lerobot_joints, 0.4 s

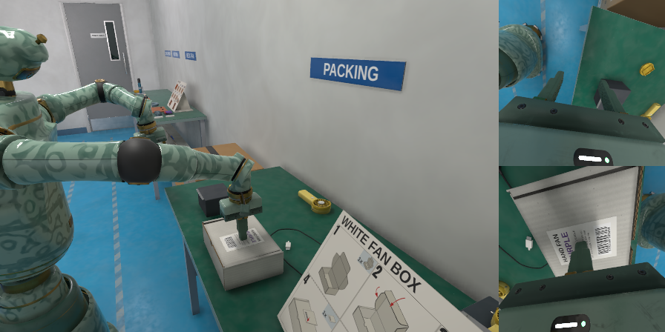R joints 103 30 -118 64 126 -78 -37, 620 -263 86, 2 0 -100, -100 1 -2, 0. L joints 113 52 -105 122 114 -94 8, 454 213 189, 13 0 -99, 99 -1 13, 66. Torso joints 270. Base. Camera 349 -971 605, 36 86 -37, 92 -40 -2
{"right_j1.pos": 103.1, "right_j2.pos": 29.8, "right_j3.pos": -118.1, "right_j4.pos": 63.6, "right_j5.pos": 126.2, "right_j6.pos": -78.1, "right_j7.pos": -36.7, "right_grip.pos": 0, "left_j1.pos": 112.8, "left_j2.pos": 51.8, "left_j3.pos": -105.2, "left_j4.pos": 122.1, "left_j5.pos": 114.5, "left_j6.pos": -93.8, "left_j7.pos": 7.7, "left_grip.pos": 60, "t1.pos": 270.3, "forward.pos": 0.0, "left.pos": 0.0, "turn_left.pos": 0.0}

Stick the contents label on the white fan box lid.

{"right_j1.pos": 103.7, "right_j2.pos": 29.4, "right_j3.pos": -117.6, "right_j4.pos": 62.5, "right_j5.pos": 128.3, "right_j6.pos": -80.9, "right_j7.pos": -36.6, "right_grip.pos": 36, "left_j1.pos": 112.8, "left_j2.pos": 51.8, "left_j3.pos": -105.2, "left_j4.pos": 122.0, "left_j5.pos": 114.5, "left_j6.pos": -93.8, "left_j7.pos": 7.6, "left_grip.pos": 60, "t1.pos": 270.3, "forward.pos": 0.0, "left.pos": 0.1, "turn_left.pos": 0.0}
